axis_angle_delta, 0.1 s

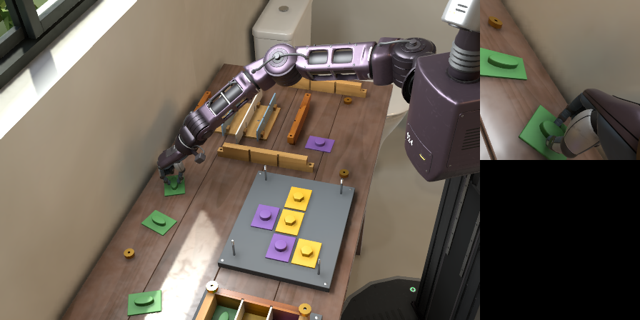R 653 -319 20, 0 0 -100, 99 -12 0, 8, tips 13 24 104, 14 51 106, 5 37 55, -8 34 50, -18 33 46. Base. Camera 615 807 1076, -10 -74 -67, -98 20 -7

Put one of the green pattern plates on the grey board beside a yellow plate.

position: -0.3 0.2 1.6; rotation: 0.05 0.05 1.00 1.3; gripper: 0.0; thumb: 0.1 1.1 -0.3; index: 0.1 -1.0 -0.3; middle: 0.0 0.0 -0.2; ring: 0.0 0.0 -0.1; little: 0.0 0.0 -0.1
base: 0.0 0.0 0.0
